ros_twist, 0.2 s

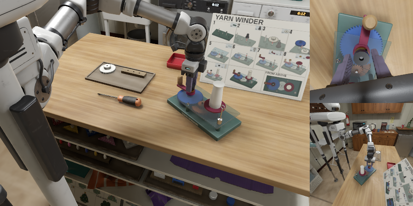R 694 -288 918, 0 0 -100, 99 -11 0, 39. Base. Camera -60 -451 1470, 71 29 -64, 37 -93 -1

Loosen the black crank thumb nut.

twist: {linear: {x: 0.000, y: 0.000, z: 0.000}, angular: {x: 0.00, y: 0.00, z: 0.00}}
gripper: {position: 0.044}
cmd_vel: {linear: {x: 0.000, y: 0.000}, angular: {z: 0.00}}
